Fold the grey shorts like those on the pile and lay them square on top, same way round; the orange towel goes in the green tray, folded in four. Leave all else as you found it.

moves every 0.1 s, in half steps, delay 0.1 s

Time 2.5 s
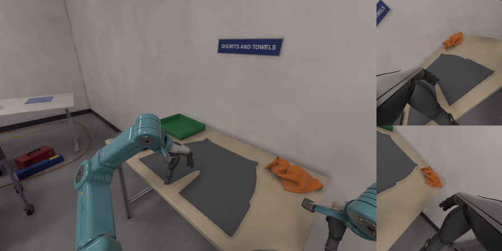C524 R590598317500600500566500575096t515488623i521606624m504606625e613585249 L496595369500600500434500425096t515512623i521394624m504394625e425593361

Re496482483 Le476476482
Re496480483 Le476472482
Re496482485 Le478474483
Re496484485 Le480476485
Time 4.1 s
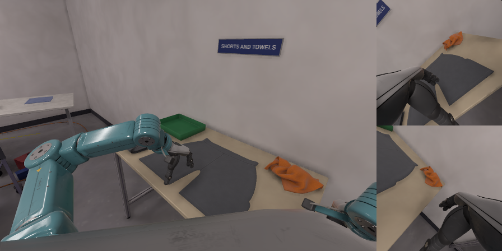C524 R590598317500600500566500575096t515488623i521606624m504606625e608568237 L495595369500600500434500425096t515512623i521394624m504394625e409569348

Re495486493 Le493478493
Re497492495 Le495486495
R502498500e497494495 L500498500e496490497
Re499494496
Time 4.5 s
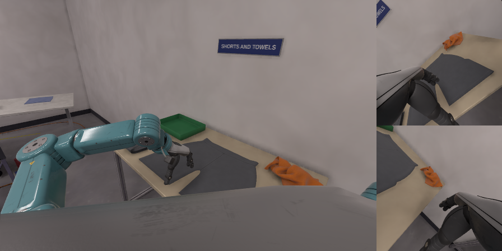C524 R589598317500600500566500575096t515488623i521606624m504606625e607565235 L495595369500600500434500425096t515512623i521394624m504394625e408564347

hold
hold
hold
hold
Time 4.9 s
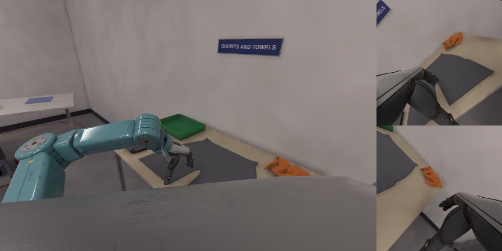C524 R590598317500600500566500575096t515488623i521606624m504606625e607565235 L495595368500600500434500425096t515512623i521394624m504394625e408564347

hold
hold
B502503502
B507508506
